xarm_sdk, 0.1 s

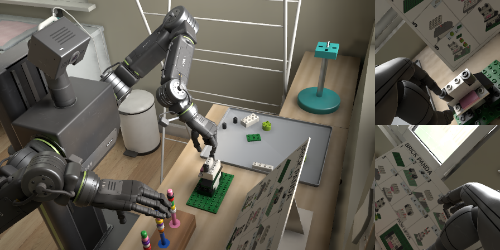R 469 -281 286, 31 14 -94, 85 40 34, 81, tips 13 -10 103, 18 89 104, 3 90 105, -11 90 102, -24 88 86. L 446 93 124, 2 -1 -100, -100 2 -2, 15, tips 13 -20 104, 13 -59 105, 5 -36 62, -9 -34 55, -18 -33 50. Base. Camera 771 -652 854, -36 70 -61, 91 40 -8
right.set_servo_cartesian([469.5, -280.8, 286.0, 160.0, 0.0, 114.9])
right.set_gripper_position(850)
right.move_thumb(12.5, -10.4, 103.3)
right.move_index(17.7, 89.0, 104.3)
right.move_middle(3.3, 89.6, 105.3)
right.move_ring(-10.5, 89.9, 102.2)
right.move_little(-23.7, 87.8, 85.8)
left.set_servo_cartesian([445.7, 92.6, 124.1, -178.7, -0.5, -91.3])
left.set_gripper_position(159)
left.move_thumb(12.8, -19.7, 104.1)
left.move_index(12.6, -58.7, 104.7)
left.move_middle(4.9, -36.1, 61.8)
left.move_ring(-8.6, -33.8, 55.1)
left.move_little(-18.2, -32.8, 49.7)
base.move(0.0, 0.0, 0.0)

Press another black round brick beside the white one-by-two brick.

right.set_servo_cartesian([470.4, -280.9, 285.7, 160.0, 0.0, 114.9])
left.set_servo_cartesian([445.2, 92.8, 121.7, -179.5, -0.3, -91.4])
left.move_thumb(13.0, -19.5, 104.1)
left.move_index(12.9, -58.8, 105.1)
left.move_middle(4.8, -36.2, 62.0)
left.move_ring(-8.6, -33.8, 55.2)
left.move_little(-17.9, -32.9, 49.1)
base.move(-0.2, 0.0, 0.0)
